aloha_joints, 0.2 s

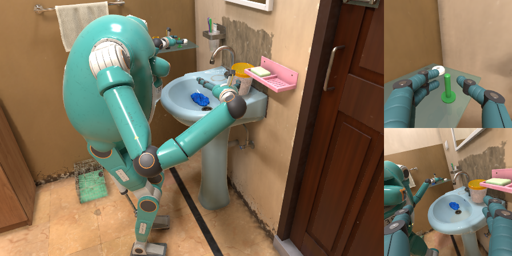R joints 31 42 -4 110 125 -74 41, 387 -102 1024, -13 99 -7, 97 11 -21, 126, tips 0 -75 146, 12 74 147, -12 74 147. L joints -8 9 64 132 9 -45 102, 194 713 979, 48 87 -13, 86 -49 -10, 32, tips 0 25 145, 12 -24 146, -12 -24 147. Torso joints 456. Base. Camera 310 -1084 1434, -3 85 -53, 100 1 -4
[-0.146, 0.149, 1.117, 2.299, 0.149, -0.784, 1.782, 0.25, 0.000, 0.025, 0.145, 0.012, -0.024, 0.146, -0.012, -0.024, 0.147, 0.545, 0.737, -0.070, 1.920, 2.183, -1.293, 0.715, 1.00, 0.000, -0.075, 0.146, 0.012, 0.074, 0.147, -0.012, 0.074, 0.147, 0.456, 0.000, 0.000, 0.000]

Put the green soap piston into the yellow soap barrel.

[-0.168, 0.301, 1.144, 2.340, 0.246, -1.104, 1.811, 0.25, 0.000, 0.025, 0.145, 0.012, -0.024, 0.146, -0.012, -0.024, 0.147, 0.542, 0.735, -0.073, 1.916, 2.182, -1.294, 0.712, 1.00, 0.000, -0.075, 0.146, 0.012, 0.074, 0.147, -0.012, 0.074, 0.147, 0.456, 0.000, 0.000, 0.000]
